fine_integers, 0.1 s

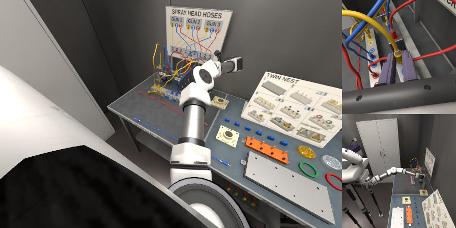R 944 262 210, 16 85 -50, 98 -18 1, 13. Base. Camera 237 42 595, 56 36 -75, 53 -85 0
94350,26217,21034,-17462,-14660,-10180,1326,0,0,0

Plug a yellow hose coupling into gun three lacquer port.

94788,28510,20436,-17511,-14637,-10194,48,0,1,0
